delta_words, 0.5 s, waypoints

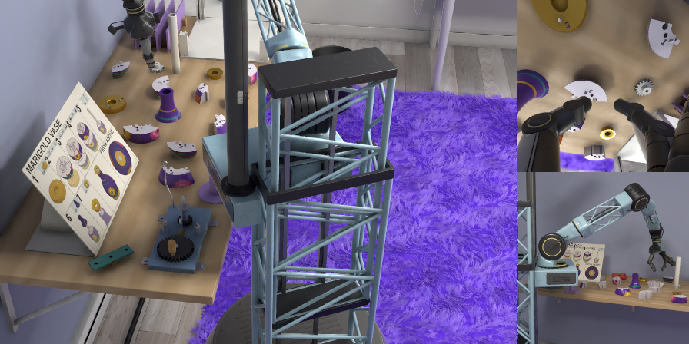R -362 1262 2305, 13 98 13, -23 -9 97, 34, tips 0 -30 176, 30 124 157, 0 28 178, -30 125 157. Base. Camera 1388, 0 60 80, 100 0 0

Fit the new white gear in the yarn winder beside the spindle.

R left 9 down 17 away 114 tipnear 3 ccw 24 tipright 7 open 1t500499500i500500500m500500500 B500500500
